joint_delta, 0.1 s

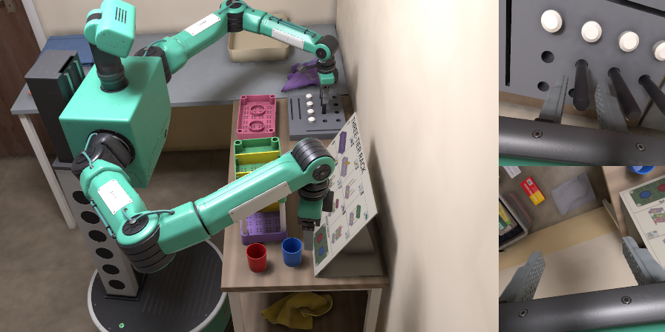R joints 114 52 -96 80 -78 105 -147, 636 -395 339, -1 0 -100, 6 100 -1, 88. L joints 95 60 -103 84 94 -82 35, 635 456 99, 0 0 -100, -20 98 0, 32. Torso joints 566. Base. Camera 677 -1195 1269, -15 72 -67, 99 15 -7

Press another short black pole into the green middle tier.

B500500500
